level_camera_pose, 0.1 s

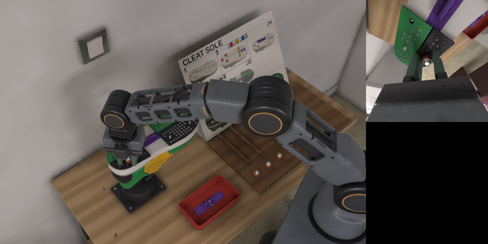R -155 891 624, 0 100 0, 99 0 -13, 27. Camera 1118, -1 77 64, 100 1 0
R461723406500600500599500487027

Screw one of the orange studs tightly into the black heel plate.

R461723406500600500594500535027
